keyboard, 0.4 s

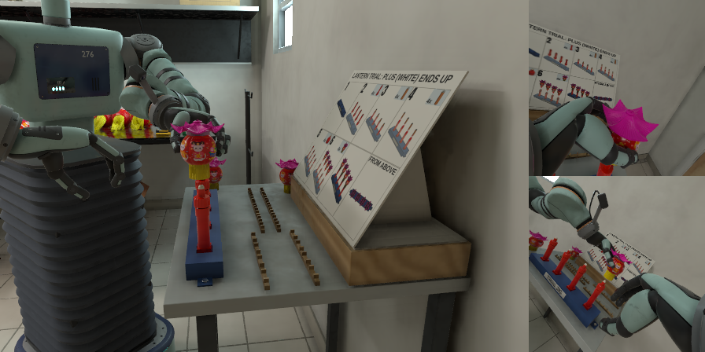R -228 150 482, 26 89 37, 86 -39 34, 30, tips 13 18 105, 18 60 105, 4 61 105. L -105 118 581, 16 45 -88, -98 -2 -19, 51, tips 13 -7 105, 18 -70 106, 3 -70 105. Base. Camera 1107, 0 28 96, 100 0 0

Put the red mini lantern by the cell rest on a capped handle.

R> x1 L> d1 w1 x15
